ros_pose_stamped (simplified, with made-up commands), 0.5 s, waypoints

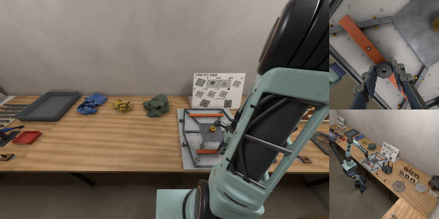R 307 -193 913, 0 0 -100, 92 -40 0, 34. Base. Camera 2 135 1512, 73 0 -69, 0 -100 0
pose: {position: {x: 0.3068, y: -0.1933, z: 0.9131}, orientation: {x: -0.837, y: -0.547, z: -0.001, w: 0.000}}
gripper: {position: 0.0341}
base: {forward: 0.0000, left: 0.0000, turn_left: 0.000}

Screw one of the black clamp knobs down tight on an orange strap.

pose: {position: {x: 0.3083, y: -0.1922, z: 0.9130}, orientation: {x: -1.000, y: -0.004, z: -0.003, w: 0.002}}
gripper: {position: 0.0011}
base: {forward: 0.0000, left: -0.0001, turn_left: 0.000}
